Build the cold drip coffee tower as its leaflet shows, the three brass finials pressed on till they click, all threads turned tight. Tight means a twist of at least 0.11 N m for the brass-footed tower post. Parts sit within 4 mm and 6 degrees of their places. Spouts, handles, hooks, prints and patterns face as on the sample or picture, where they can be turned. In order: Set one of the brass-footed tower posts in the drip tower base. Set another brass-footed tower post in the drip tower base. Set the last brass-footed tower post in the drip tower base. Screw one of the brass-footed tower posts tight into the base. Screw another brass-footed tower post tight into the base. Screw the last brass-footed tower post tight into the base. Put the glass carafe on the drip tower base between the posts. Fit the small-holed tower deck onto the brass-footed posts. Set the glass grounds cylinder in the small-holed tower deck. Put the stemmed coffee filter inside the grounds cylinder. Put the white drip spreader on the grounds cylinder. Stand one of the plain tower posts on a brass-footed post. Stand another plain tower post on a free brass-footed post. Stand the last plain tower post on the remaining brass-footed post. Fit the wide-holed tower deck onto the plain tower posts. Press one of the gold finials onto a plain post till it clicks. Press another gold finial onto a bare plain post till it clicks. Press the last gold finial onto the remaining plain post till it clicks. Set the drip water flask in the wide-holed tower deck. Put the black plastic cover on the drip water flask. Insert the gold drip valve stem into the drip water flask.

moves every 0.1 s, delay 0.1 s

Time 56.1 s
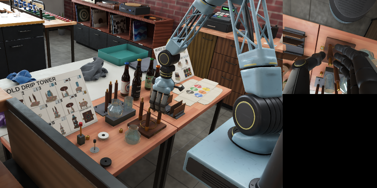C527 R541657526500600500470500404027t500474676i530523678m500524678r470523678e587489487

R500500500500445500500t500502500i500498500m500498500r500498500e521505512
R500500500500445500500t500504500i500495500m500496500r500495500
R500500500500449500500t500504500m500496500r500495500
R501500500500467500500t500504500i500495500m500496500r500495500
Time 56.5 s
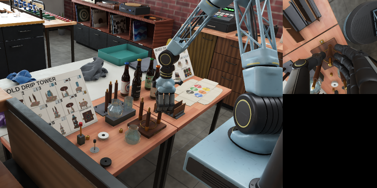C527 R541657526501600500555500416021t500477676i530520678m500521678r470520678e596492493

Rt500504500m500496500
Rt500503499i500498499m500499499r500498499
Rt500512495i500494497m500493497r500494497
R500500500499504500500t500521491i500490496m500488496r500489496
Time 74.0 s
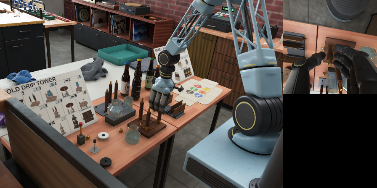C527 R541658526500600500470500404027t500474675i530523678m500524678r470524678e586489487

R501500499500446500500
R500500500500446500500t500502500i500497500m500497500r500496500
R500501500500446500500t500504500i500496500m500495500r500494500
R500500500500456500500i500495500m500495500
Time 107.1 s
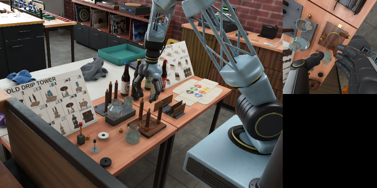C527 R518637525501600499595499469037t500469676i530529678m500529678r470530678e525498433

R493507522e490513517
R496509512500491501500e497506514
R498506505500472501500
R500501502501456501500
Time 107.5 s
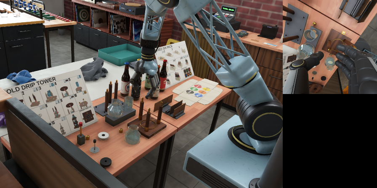C527 R516639531501600499598499478038t500468676i530529678m500529678r470530678e524501439

R501499500501450501500
R500499500500450500500
R500499500500450500500
R500500500500449500500
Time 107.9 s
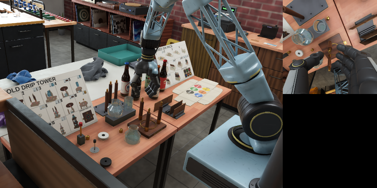C527 R516639531501600499588499547038t500468676i530529678m500529678r470530678e534494446

R501499500500449500500e520490512
R500500500500448500500
R500500500500448500500
R501500500500449500500
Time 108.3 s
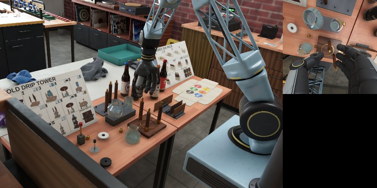C527 R516639531501600500525500597038t500468676i530529678m500529678r470530678e542490451

R501499500500450500500
R500500499500450500500
R500499500500450500500
R501500500500450500500e516496512
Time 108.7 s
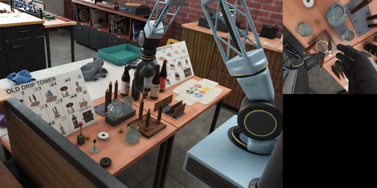C527 R516639531501600501462500593038t500468676i530529678m500529678r470530678e550487457

R500500500499450500500
R500500500499450500500
R500500501500450500500
R501500500500450500500
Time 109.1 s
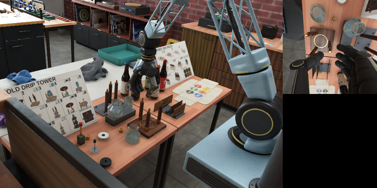C527 R516639531500600500407500537038t500468676i530529678m500529678r470530678e556486462

R500500500500450500500
R500500500500450500500
R500499500500450500500e514499510
R500499500500450500500
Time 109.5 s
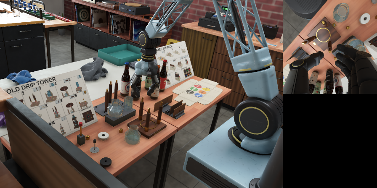C527 R516639531500600500403500474038t500468676i530529678m500529678r470530678e563485467

R500500500500450500500
R501500500499450500500
R501500500499449500500
R500500500500449500500
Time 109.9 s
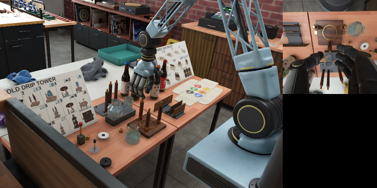C527 R516639531500600499444500417038t500468676i530529678m500529678r470530678e569486472

R500500500500450501500e513501510
R500500500500452500500
R500500500500468500500
R500500500500487500500
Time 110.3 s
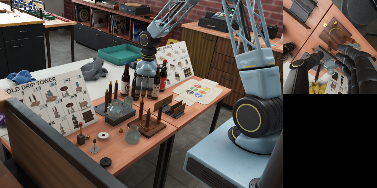C527 R516639531501600499514499401038t500468676i530529678m500529678r470530678e574486476

hold
R500500500
R500501501
R500506501
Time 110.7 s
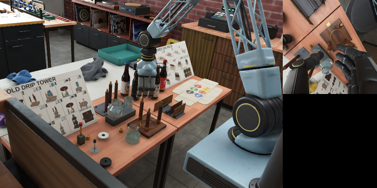C527 R516639531500600499515499401038t500468676i530529678m500529678r470530678e574486476

R500513500
R501521500
R501525500
R500527500
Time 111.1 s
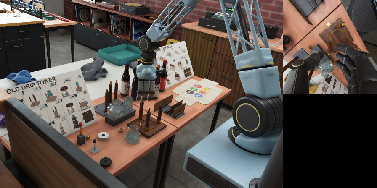C527 R516647531500600499515499401038t500468676i530529678m500529678r470530678e571489481

R500527500t500502500i500499500m500498500r500498500
R500524500t500505500i500496500m500495500r500495500
R500519500t500509500i500492500m500491500r500492500
R500511500t500511500i500490500m500490500r500490500
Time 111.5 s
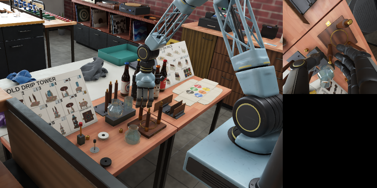C527 R516657531500600499515499401030t500472676i530526678m500525678r470526678e567494486

Rt500505500i500491500m500495500r500495500
Rt500505500i500496500m500494500r500495500
Rt500502499i500501500m500498499r500499499
Rt500512495i500496498m500493497r500494498
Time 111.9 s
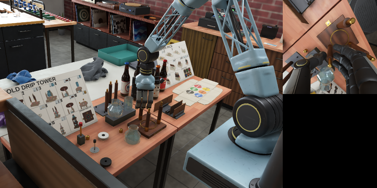C527 R516658531500600499515499401018t500479676i530519678m500520679r470519678e567495486

R500499500500503500500t500521490i500491496m500488495r500490496
R500499500500521500500t500525488i500488495m500485494r500488495
R500499499500542500500i500491497m500484494
R500499498500554500500t500522490m500482494r500495499
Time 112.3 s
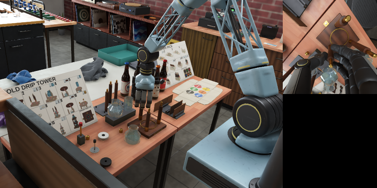C527 R516658532500600499487499401014t500483674i530508673m500521678r470508673e564495484

R500499498500557500500t500520491i500498500e476497480
R499499498500558500500t500518492i500500501m500482494r500500501
R498499498500558500500t500515493i500502501m500485495r500502501
R498499499500558499500t500513495i500503502m500487496r500503502
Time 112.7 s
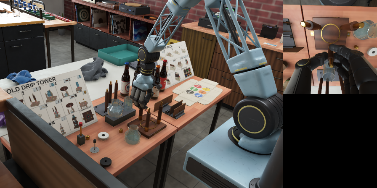C527 R517658531500600499419499442014t500484674i530507674m500521678r470506674e556494477

R498499499500558499500t500510496i500504502m500488497r500504502
R498499500501557499500t500509497i500504502m500489497r500504502
R498499500501556500500t500507497i500504501m500490497r500504501
R498500501500555500500t500506498i500504501m500491497r500504501e475505481
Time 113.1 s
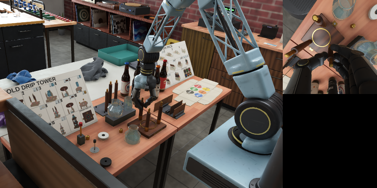C527 R516658531500600500402500518015t500482675i530511676m500521679r470511676e547495470

R498500501500555500500t500505498m500490497
R498500501500555499500
R499500501500555500500t500508497m500490497
R500500502500555500500t500510496i500499499r500499499
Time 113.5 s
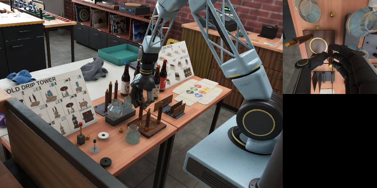C527 R516658531500600499443501582016t500481676i530514676m500520678r470513676e538498463

R500500501500556500500t500511496m500490497
R500500501500555499500t500512495i500498499m500489496r500498499e473512481
R501500501500554499500t500513495i500498500m500488496r500498500
R501500501501553499500i500498500r500498500
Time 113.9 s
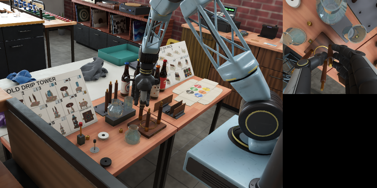C527 R516658531500600499517501599015t500482675i530512675m500520678r470512676e528502456

R501500501501553500500
R501500501500552500500e477515483
R502500501500551500500t500511496
R502500501500551500500t500510497i500501501m500489497r500501501
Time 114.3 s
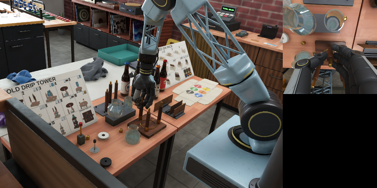C527 R516658531500600499578500562015t500482675i530511676m500520679r470510676e520507449

R502500500500551500500t500509497i500502501
R502500500499551500500t500509497m500490497r500502501e477519485
R502501500500550499500t500508497i500502500m500492497
R501501500500549499500t500507497m500493497r500502500
